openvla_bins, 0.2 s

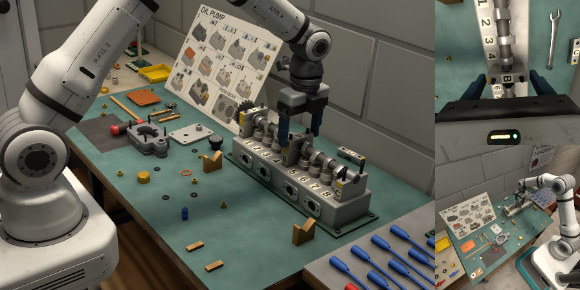R 187 -21 1229, -3 87 49, 82 -26 50, 86. Base. Camera 709, 1 -88 -48

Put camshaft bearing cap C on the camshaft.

128 122 125 128 128 128 200 128 128 128
